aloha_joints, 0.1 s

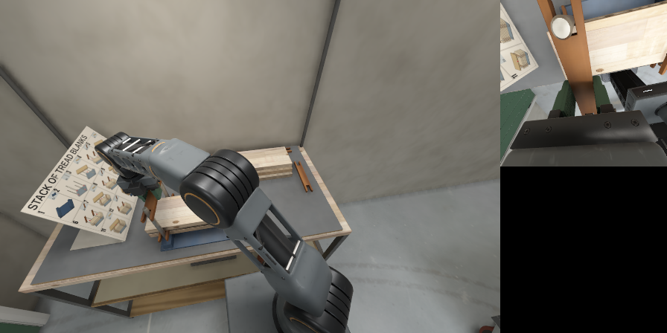R joints -47 37 71 -2 75 49, 432 389 233, -1 -6 -100, -3 -100 6, 31. Torso joints 497. Base. Head -12 46. Camera 19 150 727, 68 -14 -72, -20 -98 0
[-0.820, 0.646, 1.238, -0.038, 1.312, 0.863, 0.33, 0.497, 0.000, 0.000, 0.000, -0.203, 0.798]

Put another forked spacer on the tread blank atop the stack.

[-0.819, 0.690, 1.315, -0.040, 1.191, 0.867, 0.00, 0.497, 0.000, 0.000, 0.000, -0.204, 0.797]
